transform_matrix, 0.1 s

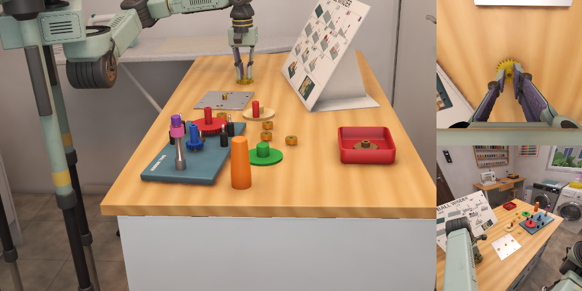R 692 105 32, 0 0 -100, -88 48 0, 15. Base. Camera 253 -1428 473, 20 90 -40, 97 -24 -6
matrix: -0.483 -0.876 0.000 0.692 -0.876 0.483 -0.002 0.105 0.002 -0.001 -1.000 0.032; gripper: 0.015
base: 0.000 0.000 0.000

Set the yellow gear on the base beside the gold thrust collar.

matrix: -0.482 -0.876 0.000 0.687 -0.876 0.482 -0.001 0.095 0.001 -0.001 -1.000 0.052; gripper: 0.009
